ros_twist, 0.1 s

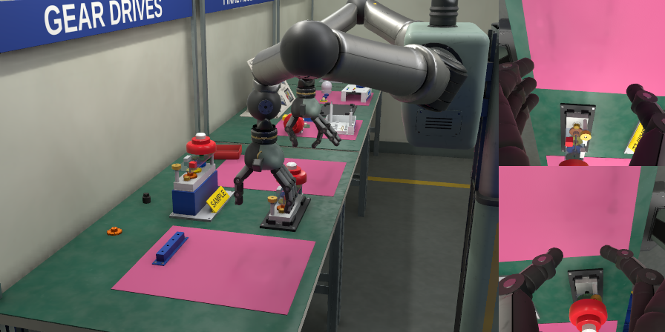R 424 -249 137, 0 1 -100, -100 1 0, 42, tips 0 -31 145, 23 102 129, 0 29 147, -23 103 129. L 426 261 137, 0 0 -100, 100 0 0, 105, tips 0 62 145, 23 -60 146, 0 -60 147, -23 -60 147. Base. Camera 115 1469 642, 26 -91 -32, -96 -27 -1

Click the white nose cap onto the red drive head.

right_twist: {linear: {x: 0.000, y: -0.004, z: 0.001}, angular: {x: 0.00, y: 0.00, z: 0.00}}
right_gripper: {position: 0.042}
right_thumb: {thumb_x: 0.000, thumb_y: 0.000, thumb_z: 0.000}
right_index: {index_x: 0.000, index_y: 0.000, index_z: 0.000}
right_middle: {middle_x: 0.000, middle_y: 0.000, middle_z: 0.000}
right_ring: {ring_x: 0.000, ring_y: 0.000, ring_z: 0.000}
left_twist: {linear: {x: 0.000, y: 0.000, z: 0.000}, angular: {x: 0.00, y: 0.00, z: 0.00}}
left_gripper: {position: 0.104}
left_thumb: {thumb_x: 0.000, thumb_y: 0.000, thumb_z: 0.000}
left_index: {index_x: 0.000, index_y: 0.000, index_z: 0.000}
left_middle: {middle_x: 0.000, middle_y: 0.000, middle_z: 0.000}
left_ring: {ring_x: 0.000, ring_y: 0.000, ring_z: 0.000}
cmd_vel: {linear: {x: 0.000, y: 0.000}, angular: {z: 0.00}}
